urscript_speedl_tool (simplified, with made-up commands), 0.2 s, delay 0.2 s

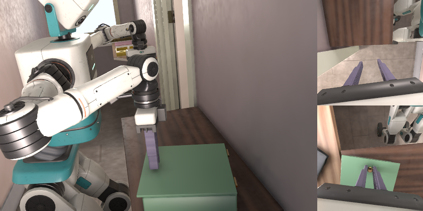R -53 426 687, 0 100 0, 7 0 100, 20. L -107 402 1339, 0 100 -1, -96 0 -27, 56. Base. Camera 532, -4 36 93, 100 10 0

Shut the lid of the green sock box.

right: speedl(in_tool([0.000, 0.000, 0.000, 0.00, 0.00, 0.00]), a=5)
right: rq_move(155)
left: speedl(in_tool([0.000, 0.000, 0.000, 0.00, 0.00, 0.00]), a=5)
left: rq_move(144)
set_base([0.000, 0.000, 0.00])
